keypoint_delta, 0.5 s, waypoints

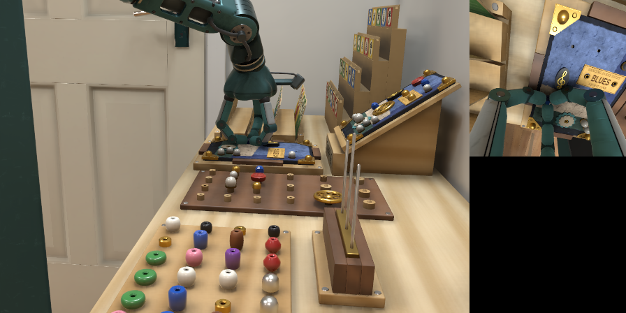R 33 239 933, 1 100 1, -36 1 -93, 8, tips 0 -12 135, 11 6 135, -11 6 135. Base. Camera 248, 0 27 96, 100 -2 0

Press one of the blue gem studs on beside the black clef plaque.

R501497501495501490501501505t500499500i500500499m500500499 B500500500
